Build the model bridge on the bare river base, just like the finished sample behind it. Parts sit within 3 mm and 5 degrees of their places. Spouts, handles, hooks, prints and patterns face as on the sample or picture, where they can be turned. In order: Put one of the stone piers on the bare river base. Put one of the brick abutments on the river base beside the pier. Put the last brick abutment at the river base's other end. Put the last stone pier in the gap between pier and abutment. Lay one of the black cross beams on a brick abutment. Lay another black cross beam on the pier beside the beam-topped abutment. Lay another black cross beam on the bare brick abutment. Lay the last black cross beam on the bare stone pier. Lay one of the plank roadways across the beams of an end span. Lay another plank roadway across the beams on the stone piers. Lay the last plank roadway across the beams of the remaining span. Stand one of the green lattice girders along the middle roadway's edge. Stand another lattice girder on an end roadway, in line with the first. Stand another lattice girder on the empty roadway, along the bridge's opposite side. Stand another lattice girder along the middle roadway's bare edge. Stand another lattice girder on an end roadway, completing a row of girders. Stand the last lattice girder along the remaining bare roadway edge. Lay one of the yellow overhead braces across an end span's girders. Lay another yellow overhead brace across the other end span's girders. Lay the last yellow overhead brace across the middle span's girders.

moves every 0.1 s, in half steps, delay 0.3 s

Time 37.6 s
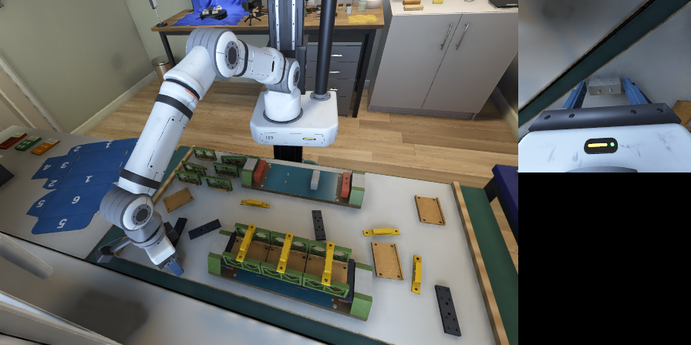C546 R428648320500600500435500576069e468551395

hold
hold
R500498500
R500496500
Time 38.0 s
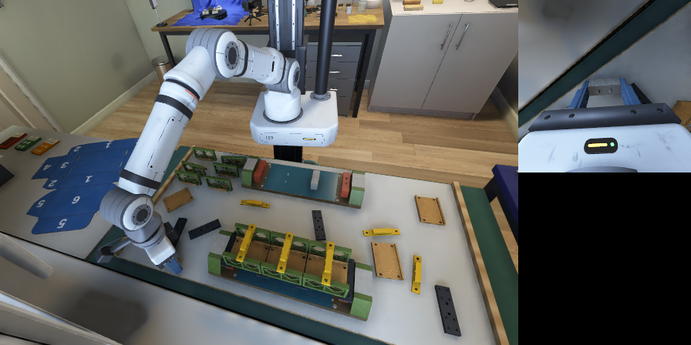C546 R428648320500600501435500576054e468551395

R501486502
R503470503
R510454509500506500500
R523438519500514500500
R542436534500520500500
R559446549500526500500
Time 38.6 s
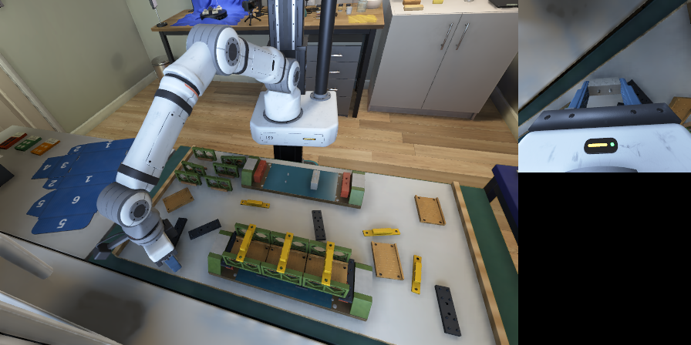C546 R429642321500600500437500577054e469547396

R571462557500528500500
R577476561502528499500
R579486565502528499500
R579494565500528500500
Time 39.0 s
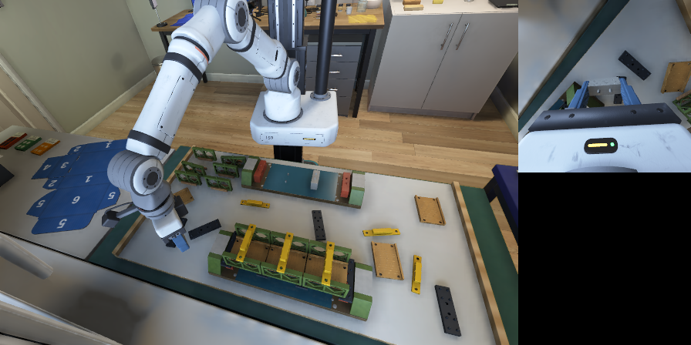C546 R441631331500600500452500588054e478531406

R579498565500528500500
R580500562501528497500
R578500563501528497500
R579500565500528500500
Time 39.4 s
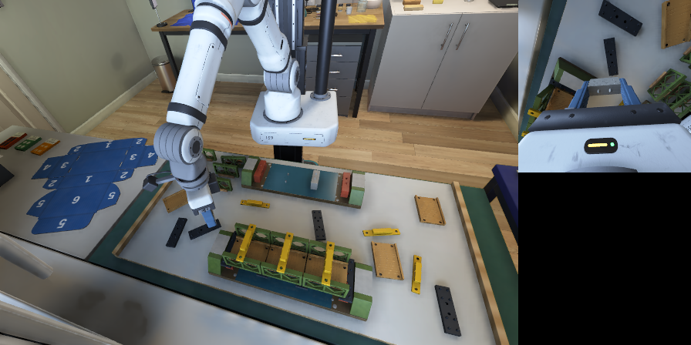C546 R456629343500600500469500595054e485522414

R579500565500528500500
R580502562502528499500
R580504562502528499500
R579504565500528500500
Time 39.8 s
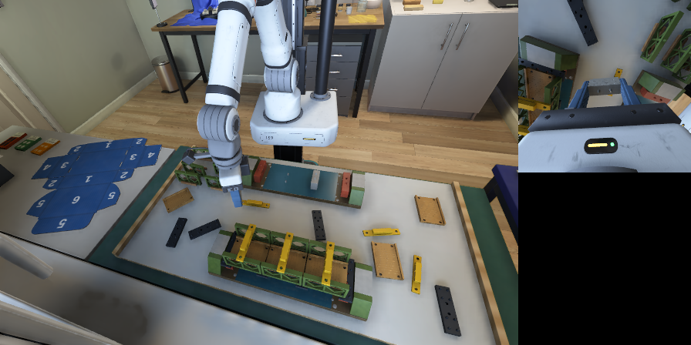C546 R475630359500600500493500600054e496511428

R579506565499528498500
R578510563501528497500
R571518557502526499500
R559528549500522500500
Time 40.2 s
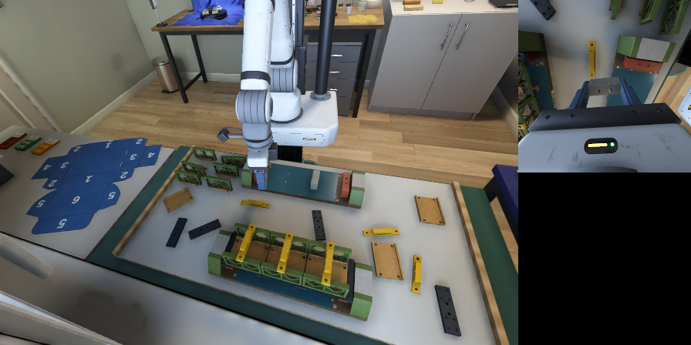C546 R493631373500600500514500599054e504506438

R542530534499514498500
R522528517501506497500
R506520504
R500508500
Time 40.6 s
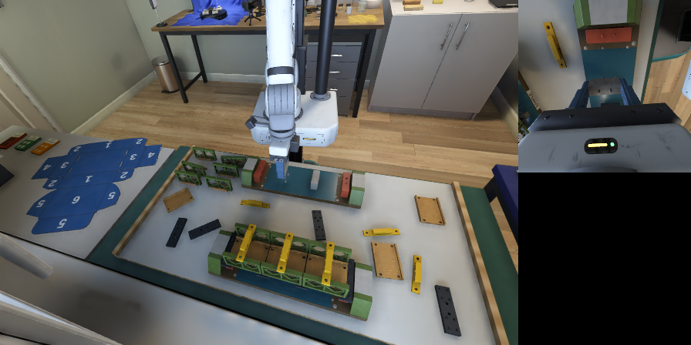C546 R506636384500600500530500595054e509505442

hold
hold
hold
hold
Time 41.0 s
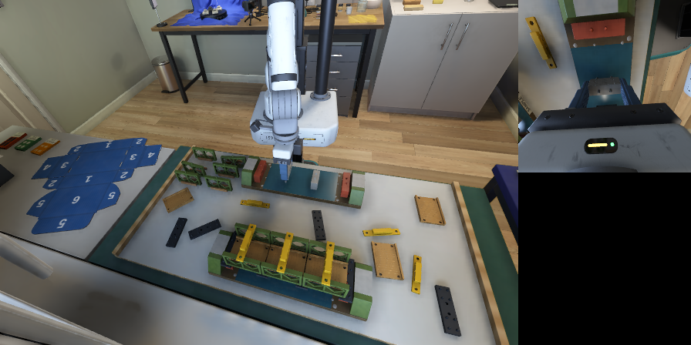C546 R507639384501600501530499595054e509505440

R499512498500502500500
R499524498
R500524500
R500516500497500499500
R501512502
